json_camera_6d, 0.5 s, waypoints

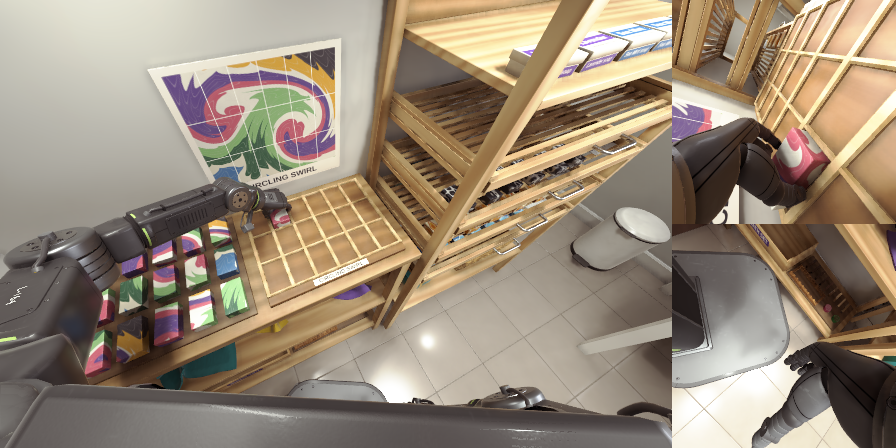R 217 627 750, 32 89 34, -43 -18 89, 81, tips 13 -10 103, 18 89 104, 3 90 105, -11 90 102, -24 88 86. L -178 -34 768, -14 32 94, -91 34 -25, 31, tips 12 -9 105, 12 -67 105, 5 -37 52, -8 -35 47, -18 -35 43. Base. Camera 1489, 0 -60 -80
{"right": {"position": [0.217, 0.627, 0.750], "rotation": [-0.846, 0.428, -0.318, -0.426, -0.184, 0.886], "gripper": 0.081, "thumb": [0.013, -0.010, 0.103], "index": [0.018, 0.089, 0.104], "middle": [0.003, 0.090, 0.105], "ring": [-0.011, 0.090, 0.102], "little": [-0.024, 0.088, 0.086]}, "left": {"position": [-0.178, -0.034, 0.768], "rotation": [0.395, 0.884, -0.248, -0.908, 0.336, -0.249], "gripper": 0.031, "thumb": [0.012, -0.009, 0.105], "index": [0.012, -0.067, 0.105], "middle": [0.005, -0.037, 0.052], "ring": [-0.008, -0.035, 0.047], "little": [-0.018, -0.035, 0.043]}, "base": [0.000, 0.000, 0.000]}

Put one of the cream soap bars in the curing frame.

{"right": {"position": [0.217, 0.627, 0.751], "rotation": [-0.846, 0.428, -0.318, -0.426, -0.184, 0.886], "gripper": 0.081, "thumb": [0.013, -0.010, 0.103], "index": [0.018, 0.089, 0.104], "middle": [0.003, 0.090, 0.105], "ring": [-0.011, 0.090, 0.102], "little": [-0.024, 0.088, 0.086]}, "left": {"position": [-0.182, -0.041, 0.756], "rotation": [0.395, 0.884, -0.249, -0.908, 0.335, -0.250], "gripper": 0.035, "thumb": [0.012, -0.006, 0.105], "index": [0.012, -0.071, 0.105], "middle": [0.005, -0.038, 0.052], "ring": [-0.008, -0.035, 0.047], "little": [-0.018, -0.035, 0.042]}, "base": [0.000, 0.000, 0.000]}
